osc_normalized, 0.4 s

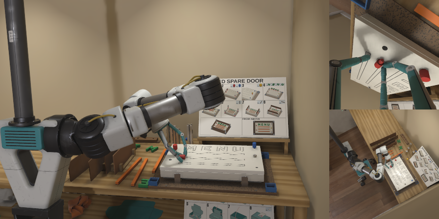R 451 -400 88, 1 -57 -82, 100 0 1, 28, tips 0 -50 199, 3 2 200, -6 2 201. Base. Camera -780 -635 609, 94 23 -25, 22 -97 -6

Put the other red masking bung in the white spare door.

[0.003, -0.015, 0.005, 0.704, -0.032, -0.016, 0.90, 0.000, 0.045, 0.001, 0.000, 0.000, 0.000, 0.000, 0.000, 0.000, 0.000, 0.000, 0.000]
